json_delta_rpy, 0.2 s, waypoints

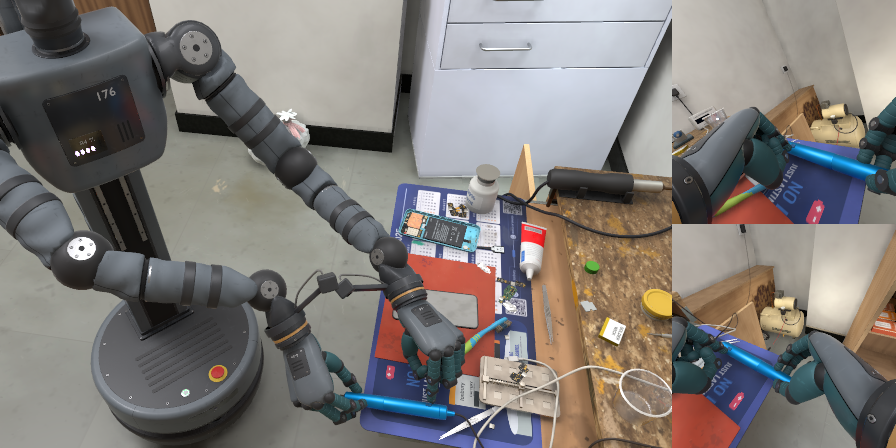R 598 143 19, 38 52 -77, 81 -59 0, 10, tips 14 30 124, 23 55 124, 5 55 125, -10 43 56, -22 42 51. L 664 235 37, 51 -26 -82, -85 -2 -52, 0, tips 21 -44 80, 17 -51 125, 7 -44 74, -10 -40 67, -22 -39 60. Camera 891 -103 820, -56 40 -73, 59 81 0

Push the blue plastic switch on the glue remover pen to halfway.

{"right": {"position": {"x": 0.7, "y": 4.1, "z": 0.3}, "rotation": {"roll": 0.2, "pitch": -0.1, "yaw": 0.5}, "grip": 0.00, "thumb": {"thumb_x": 2.7, "thumb_y": 22.1, "thumb_z": -7.8}, "index": {"index_x": -1.0, "index_y": -4.6, "index_z": -1.8}, "middle": {"middle_x": 0.5, "middle_y": -11.8, "middle_z": -6.2}, "ring": {"ring_x": -0.4, "ring_y": -0.4, "ring_z": -0.5}, "little": {"little_x": 0.4, "little_y": 0.0, "little_z": 0.0}}, "left": {"position": {"x": -2.6, "y": -5.9, "z": -3.2}, "rotation": {"roll": -0.3, "pitch": 0.6, "yaw": -0.8}, "thumb": {"thumb_x": 0.4, "thumb_y": -0.9, "thumb_z": 0.4}, "index": {"index_x": 3.1, "index_y": 15.6, "index_z": -6.3}, "middle": {"middle_x": 0.0, "middle_y": 0.0, "middle_z": -0.1}, "ring": {"ring_x": 0.0, "ring_y": 0.0, "ring_z": -0.1}, "little": {"little_x": 0.0, "little_y": -0.1, "little_z": 0.0}}}
